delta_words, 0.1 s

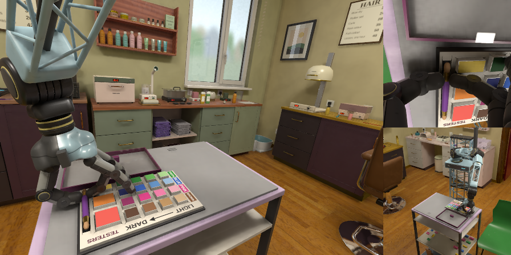R -231 304 369, 17 98 9, 85 -19 50, 5, tips 0 -16 158, 30 101 174, 0 13 160, -30 100 173. Base. Camera 329, 2 28 96, 100 -8 0

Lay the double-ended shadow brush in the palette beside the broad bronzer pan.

R down 1 tipaway 0 close 5t500501500i500499500m500498500 B500500500
